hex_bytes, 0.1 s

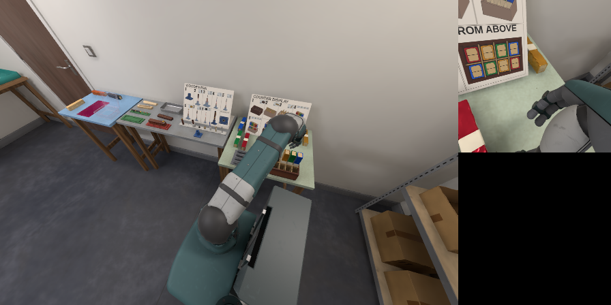R 388 753 683, -34 92 20, 92 28 28, 47, tips 15 16 124, 24 78 125, 6 78 125. Base. Head -64 50. Camera 855, 0 77 64, 100 0 0

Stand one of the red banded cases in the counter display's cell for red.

80080080080080080081680080080080080080080080080098F7F9781800800
